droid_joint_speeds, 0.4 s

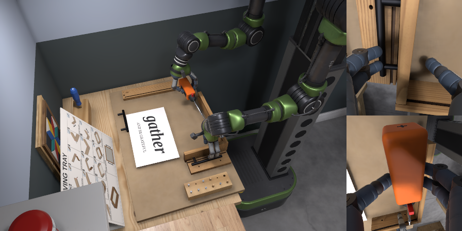R joints -13 -5 114 3 -81 -168, 427 -107 993, -24 13 -96, -97 -10 22, 35, tips 0 -23 142, 12 29 147, -12 29 147. L joints 2 -6 102 35 -95 91, 422 183 914, 0 8 -100, 0 -100 -8, 61, tips 0 40 145, 12 -39 146, -12 -38 146. Torso joints 784. Base. Camera 734 798 1951, -16 -62 -77, -96 28 -3

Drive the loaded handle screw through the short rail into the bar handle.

[0.00, 0.00, 0.00, 0.00, 0.00, 0.00, 0.84, 0.000, 0.000, 0.000, 0.000, 0.000, 0.000, 0.000, 0.000, 0.000, 0.20, 0.03, -0.10, 0.15, -0.06, -0.17, 0.49, 0.000, 0.004, 0.000, 0.000, -0.002, 0.000, 0.000, -0.004, 0.000, 0.000, 0.000, 0.000, 0.000]
